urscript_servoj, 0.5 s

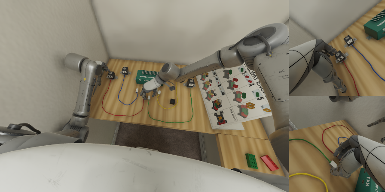R joints 86 28 -124 86 -16 23 79, 509 45 35, 0 0 -100, -35 93 0, 37, tips 14 23 134, 25 77 135, 6 77 135, -11 43 72. L joints 11 18 2 123 16 -96 11, 559 353 121, 0 0 -100, -100 0 0, 104, tips 9 10 133, 25 -112 135, 6 -113 135, -11 -113 131. Torso joints 839. Camera 124 13 663, 52 9 -85, 17 -99 0
servoj([1.4997, 0.4964, -2.1563, 1.5009, -0.2750, 0.4032, 1.3767]) # right
rq_move(163) # right
set_thumb([0.014, 0.023, 0.134]) # right
set_index([0.025, 0.077, 0.135]) # right
set_middle([0.006, 0.077, 0.135]) # right
set_ring([-0.011, 0.043, 0.072]) # right
servoj([0.1959, 0.3208, 0.0435, 2.1540, 0.2779, -1.6838, 0.1863]) # left
rq_move(0) # left
set_thumb([0.009, 0.010, 0.133]) # left
set_index([0.025, -0.112, 0.135]) # left
set_middle([0.006, -0.113, 0.135]) # left
set_ring([-0.011, -0.113, 0.131]) # left
set_torso([0.839])

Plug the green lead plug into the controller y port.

servoj([1.4577, 0.4834, -2.1484, 1.4585, -0.2704, 0.4192, 1.3503]) # right
rq_move(209) # right
set_thumb([0.016, 0.035, 0.134]) # right
set_index([0.025, 0.067, 0.135]) # right
set_middle([0.006, 0.067, 0.135]) # right
set_ring([-0.011, 0.043, 0.071]) # right
